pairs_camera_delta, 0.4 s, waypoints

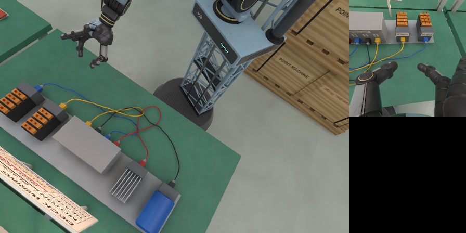R -391 -261 871, -60 70 38, -74 -67 6, 50, tips 0 -38 176, 30 125 157, 0 36 178, -30 124 157. Base. Camera 1825, 21 -39 -90

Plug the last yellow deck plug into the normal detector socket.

position x=+6 y=-8 z=-2 rotation rx=+0.3 ry=+0.1 rz=-0.5 grip=+10 thumb thumb_x=+0 thumb_y=-5 thumb_z=+0 index index_x=+0 index_y=-1 index_z=+0 middle middle_x=+0 middle_y=+5 middle_z=+0 ring ring_x=+0 ring_y=+0 ring_z=+0 | base forward=+0 left=+0 turn_left=+0.0
